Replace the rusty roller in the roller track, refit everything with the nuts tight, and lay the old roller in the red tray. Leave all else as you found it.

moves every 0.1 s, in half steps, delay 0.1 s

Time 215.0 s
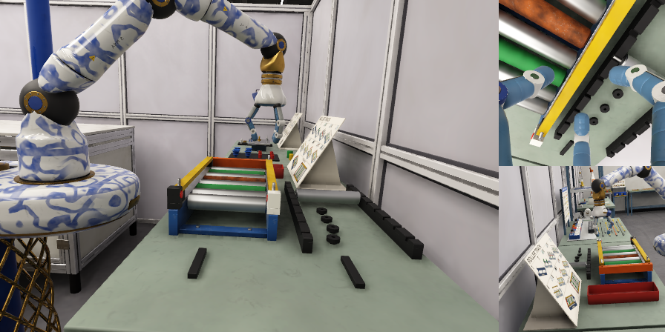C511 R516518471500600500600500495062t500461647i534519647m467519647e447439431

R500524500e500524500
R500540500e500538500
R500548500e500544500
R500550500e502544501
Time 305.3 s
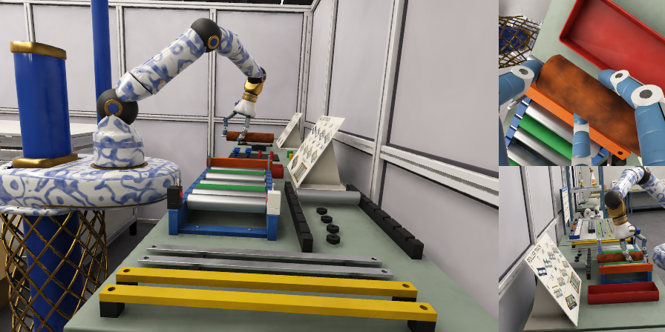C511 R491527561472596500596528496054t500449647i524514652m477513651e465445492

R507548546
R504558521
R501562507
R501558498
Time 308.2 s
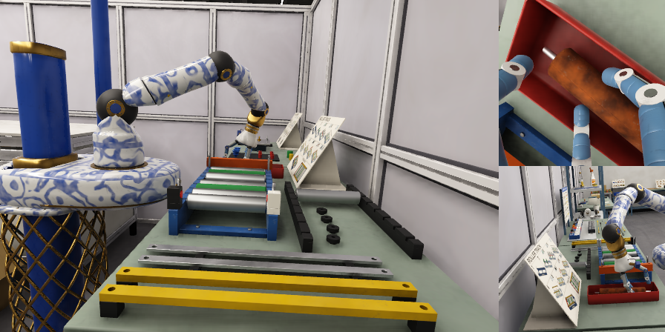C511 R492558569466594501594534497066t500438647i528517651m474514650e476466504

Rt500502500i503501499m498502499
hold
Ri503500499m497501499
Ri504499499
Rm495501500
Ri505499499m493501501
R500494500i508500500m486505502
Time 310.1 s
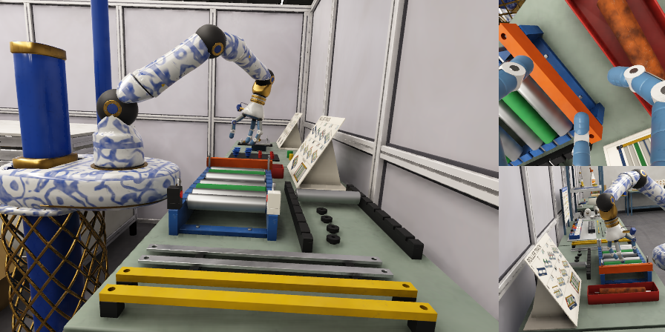C511 R501529548475597492591526532074t500440647i532519647m467519647e469449489

R543502399504448491500e493482432
R543502399504450489500e490484429
R541502398506450490500
R540502400507450492500
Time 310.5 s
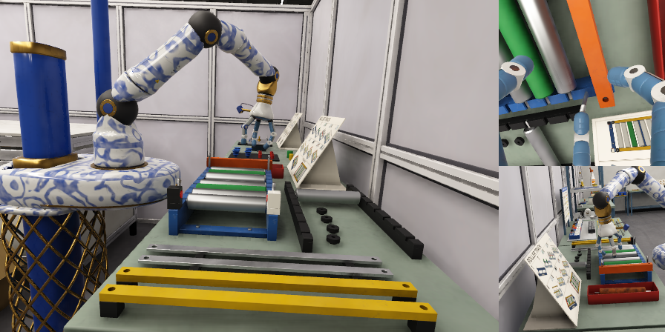C511 R510530526487598489574517565074t500440647i532519647m467519647e467444475

R542502401507450494500
R543502399507450494500
R543502399509450493500e488508424
R543504403510452496500
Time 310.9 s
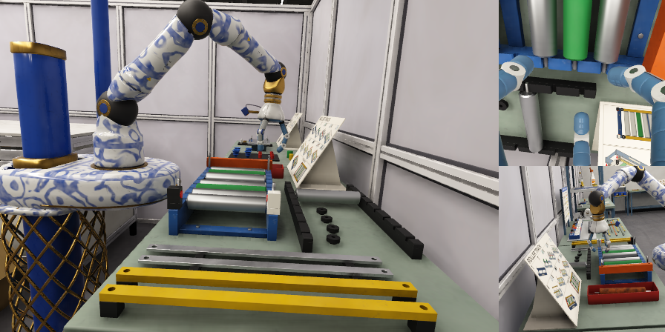C511 R520531503496600492544509589074t500440647i532519647m467519647e463443459

R554510410508456497500
R563518424508462497500
R571528447505474498500
R577534464503484499500
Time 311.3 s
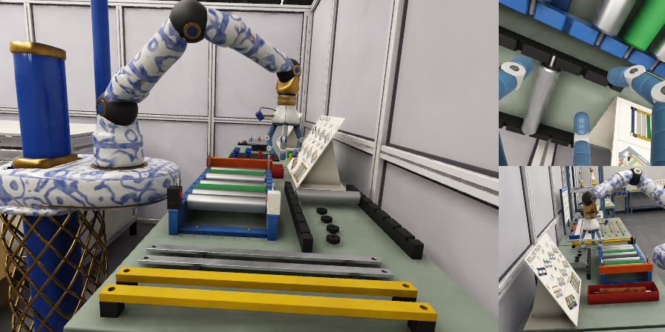C511 R531533484499600499512501599074t500440647i532519647m467519647e464449445

R580540483
R580542494
R578542499499500497500
R574540499
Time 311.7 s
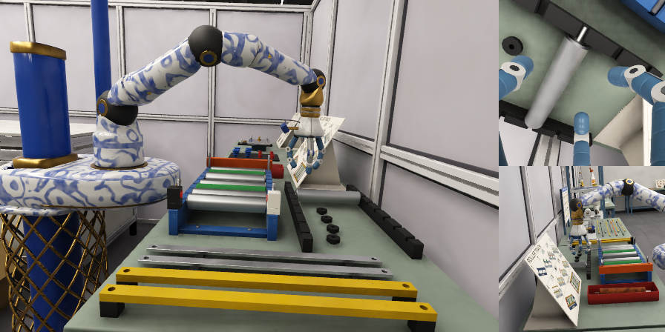C511 R548541479499600501505499600074t500440647i532519647m467519647e475463448

R566536501
R551528501
R527516502
hold
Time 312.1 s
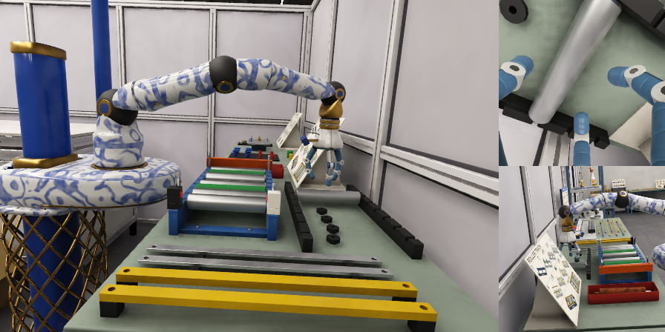C511 R562549478499600501504499600074t500440647i532519647m467519647e484478458

R501498503
hold
Rt500507500i492495500m508496500
Ri495497502m506497502
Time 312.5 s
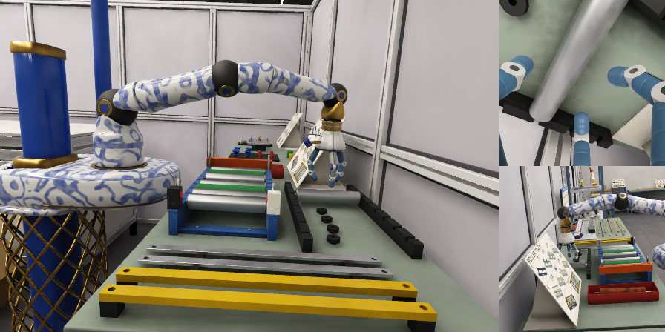C511 R564549478500600500504500600074t500440647i532519647m467519647e485479459

Rt500506500i494497502m506497502
Ri494497502m506497502
Rt500501500i494497501m506496501
Ri493496500m507496500
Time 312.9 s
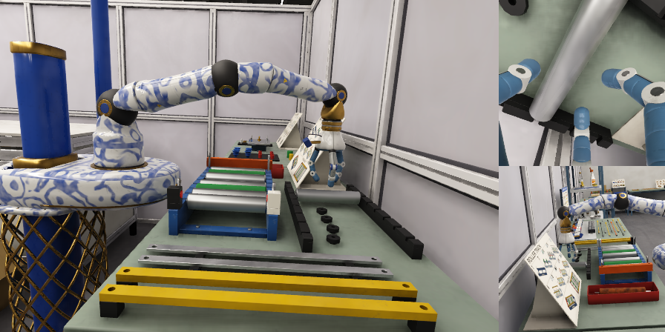C511 R564549478500600500504500600060t500447647i526515649m474515649e485479459

Ri492495499m508495499
Ri492495499m509495498
R500500500i491495498m509495498
Ri493496498m507496498
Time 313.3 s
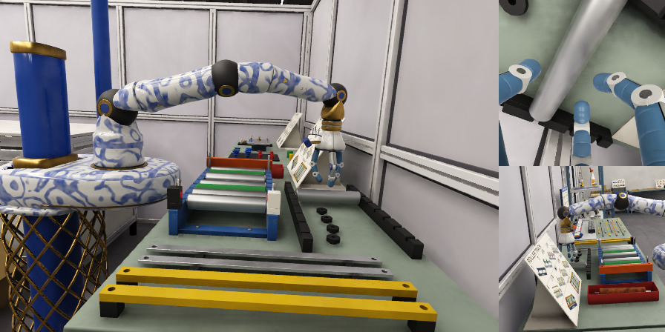C511 R564549478500600500504500600046t500447647i518510648m482510648e485479459

Rm505497499
hold
hold
R502518501
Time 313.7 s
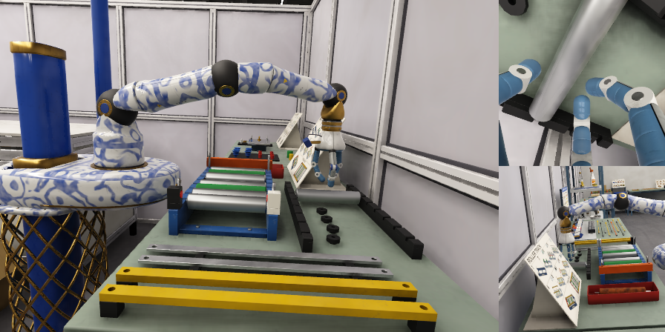C511 R564549478500600500504500600036t500447647i511506647m489506647e485479459

R504536501
R502538501
R500530500e505520493
R500528500
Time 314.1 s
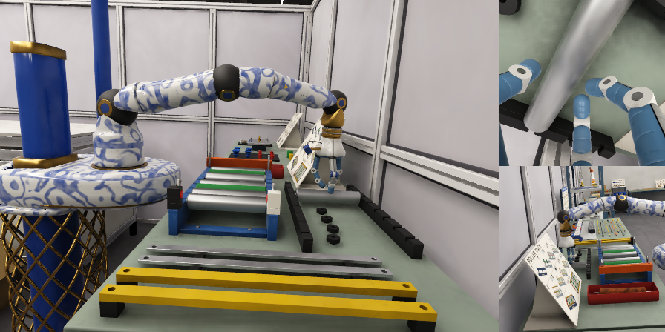C511 R564555479500600500504500600035t500447647i511506646m490506647e485482460

R500526500
R500514500
R498504499
hold
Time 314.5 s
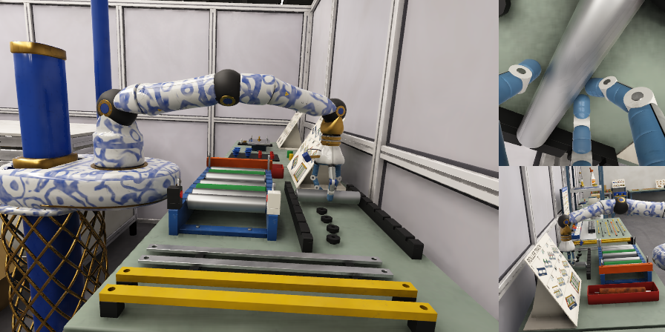C511 R564560479500600500504500600035t500447647i511506646m490506647e486485459

R500500500
hold
Rt500511500i495497499m505497499
Rt500517500
Rt500516500i495497499
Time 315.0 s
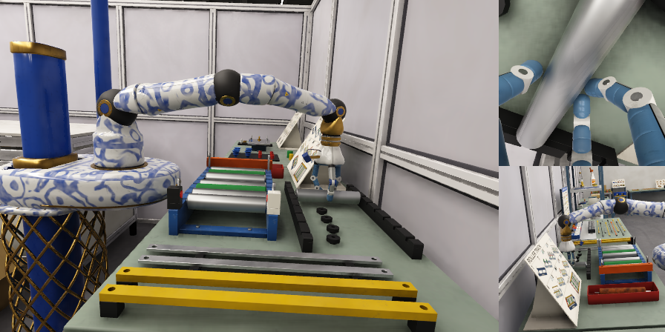C511 R564560479500600500504500600030t500452647i509505646m491505647e486485459

Rt500517499i495497499m506496497
Rt500519497i493494497m507493495
Ri492491496m508491494
Ri492488493m508488493
Ri492486492m508486492
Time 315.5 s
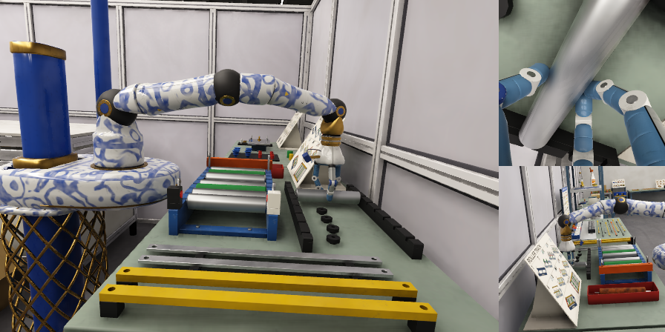C511 R564560478500600500505500600026t500456648i507506647m493506647e486485459

Ri493485493m508485492
hold
hold
hold
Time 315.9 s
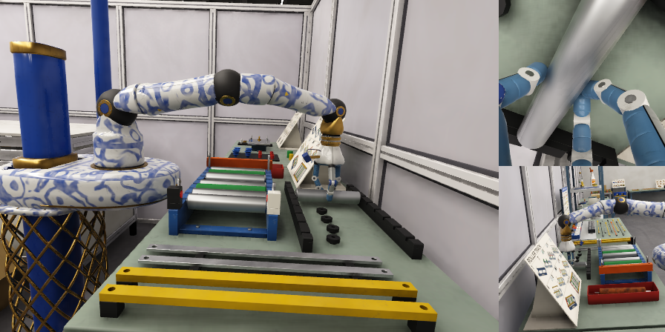C511 R564560479500600500504500600025t500454648i506504647m493504646e486485459

hold
R500492500
R500484500
R500476500
R498472499
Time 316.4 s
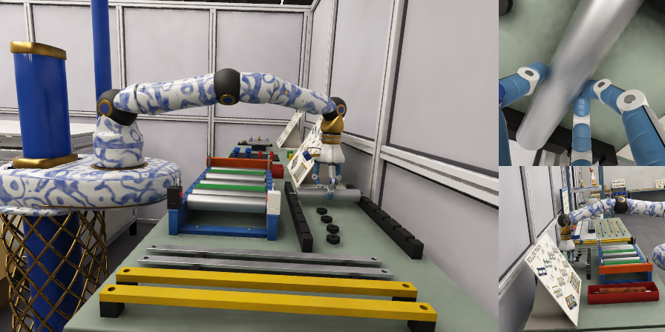C511 R564558479500600500504500600025t500454648i506504647m493504646e486484459

R500464500
R500462500
R500468500
R500474500
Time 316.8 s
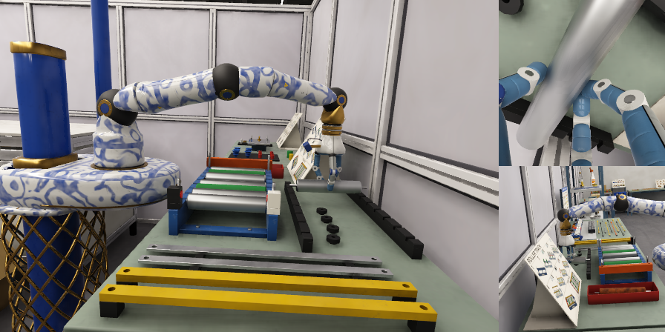C511 R564552479500600500504500600025t500454648i506504647m493504646e485481459

hold
hold
R500498500
hold
R498496499
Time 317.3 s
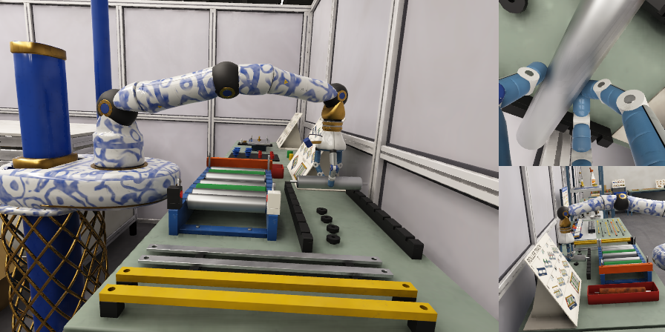C511 R564549479500600500505500600025t500454648i506504647m493504646e485480460

R491488501
R485480500
R476470501
R467466502
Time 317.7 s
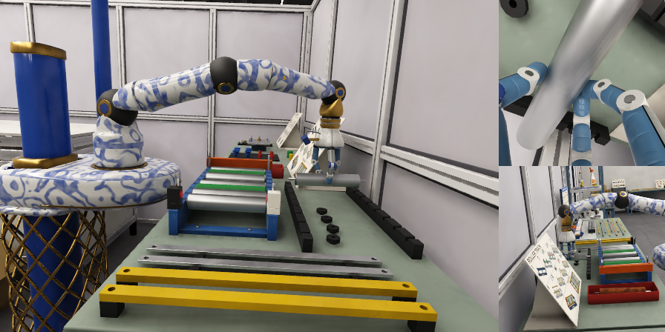C511 R562547479500600500505500600025t500454648i506504647m493504646e484477458

R452470502
R436480504
R425490504e459448453
R421494505
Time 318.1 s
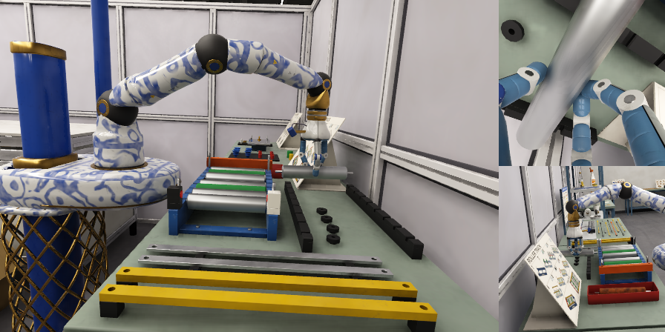C511 R550542480501600500505500600025t500454648i506504647m493504646e477465450

R416496505
R413498506
R416498505
R418498506
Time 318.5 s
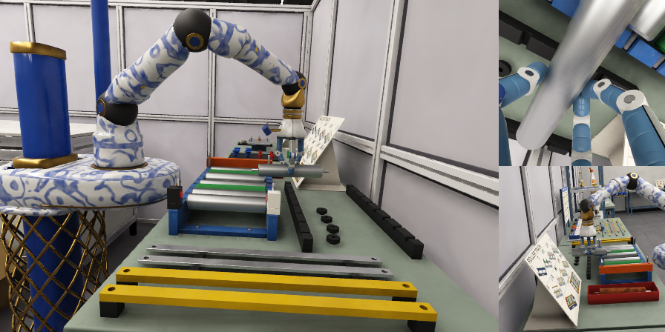C511 R532542481501600500505500600025t500454648i506504647m493504646e466454442

R416498505e453462483
R416496505
R416496505
R418498506
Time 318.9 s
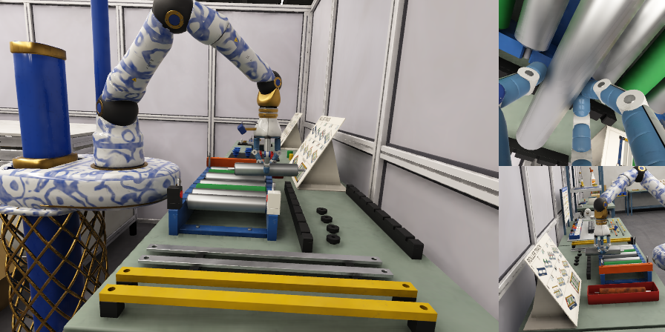C511 R513542482501600500505500600025t500454648i506504647m493504646e455444439

R424498506
R429498504
R438500503e466478499
R454502503
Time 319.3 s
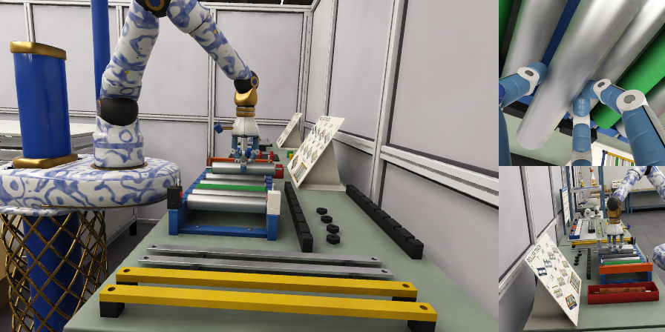C511 R497542483501600500505500600025t500454648i506504647m493504646e444436440

R471510501
R486516503
hold
R500500500
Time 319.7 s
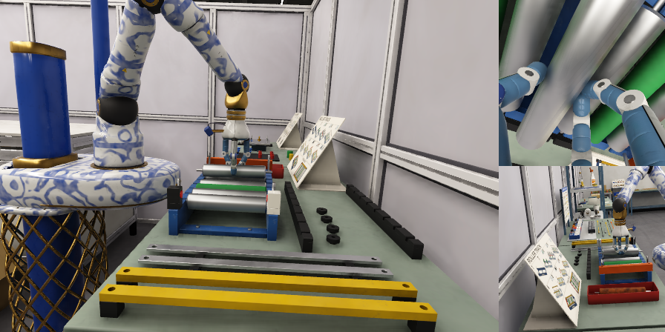C511 R491545483500600500505500600025t500454648i506504647m493504646e441434440

R498498499
hold
R500500500
R503506499499498502500
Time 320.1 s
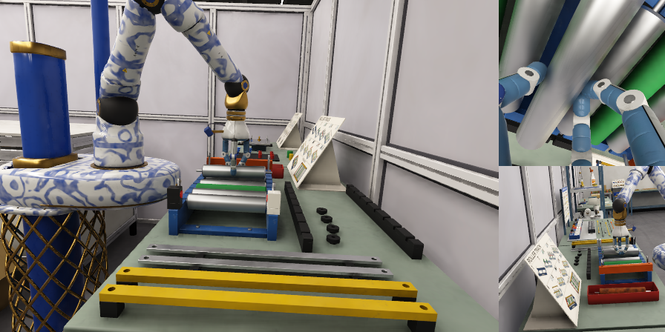C511 R491545483500600500505500600025t500454648i506504647m493504646e441434440

R503514497499498504500
R503518497
R501514498
R500512500
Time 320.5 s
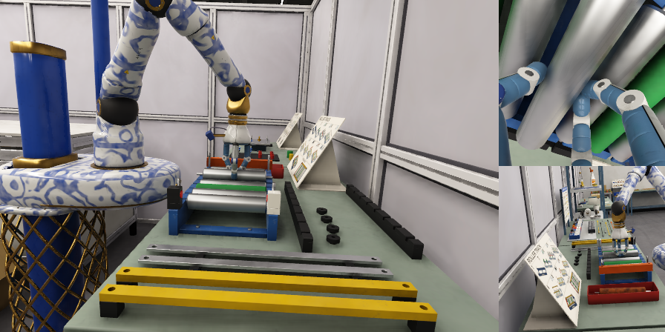C511 R492548483498600500504500600025t500454648i506504647m493504646e444436440

R500510500
R500510500
R498510499
hold
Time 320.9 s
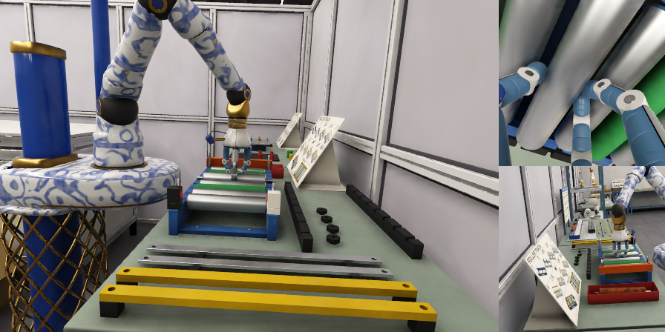C511 R492551483498600500504500600025t500454648i506504647m493504646e446437440

R500500500
hold
hold
Rt500496500i504502500m496502500
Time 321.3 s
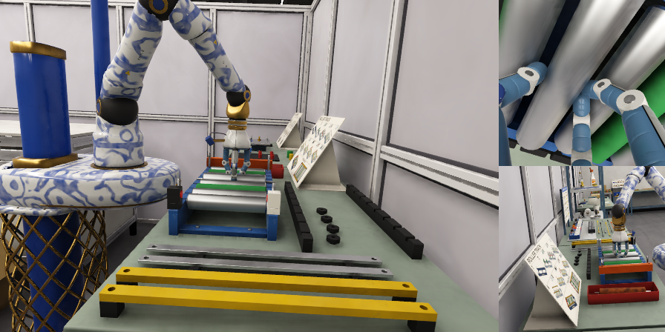C511 R492552483498600500504500600025t500454648i506504647m493504646e447437440

Rt500488499i506503500m494503500
Rt500483498
Rt500482498i507504500m494504500
Rt500481498i507505502m493505502
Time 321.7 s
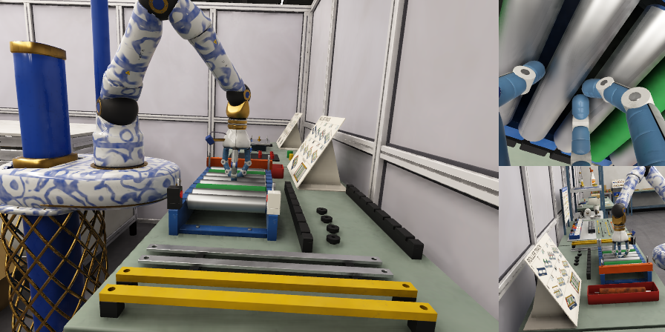C511 R492551483499600500504500600031t500450647i509504645m490504645e447437440

Rt500481498i506507503m494507503
Rt500482499i501506503m497507503
R500504496502500501500t500484500i495505501m502506502
Rt500488501i491504500m506505501
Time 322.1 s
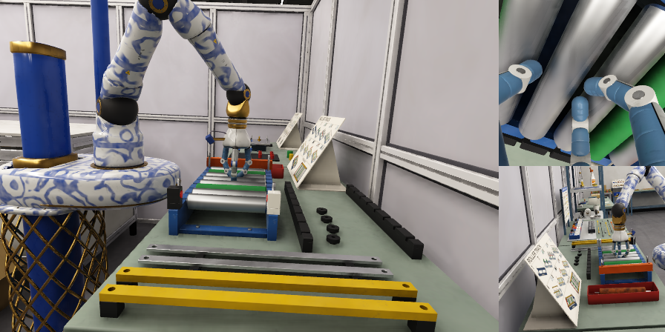C511 R492551483499600499504501600035t500449646i511505646m488505645e446437440

Rt500491502i490504500m510504500
hold
hold
R499484497t500498500i506500501m496500501
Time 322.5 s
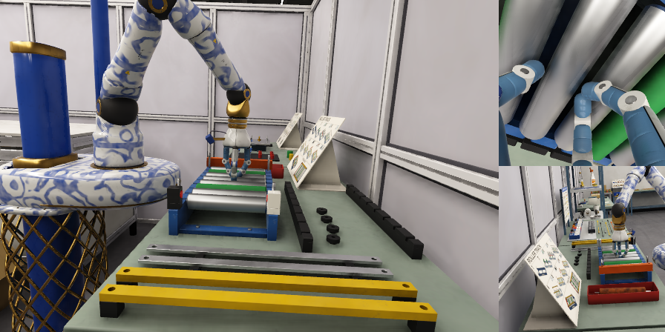C511 R492551483498600500504500600028t500451648i505506646m493505646e446437440

R499462497i509499500m494500500
R499454497i506498500m496498500
R500456500i502500500m499500500
R500472500i499501500
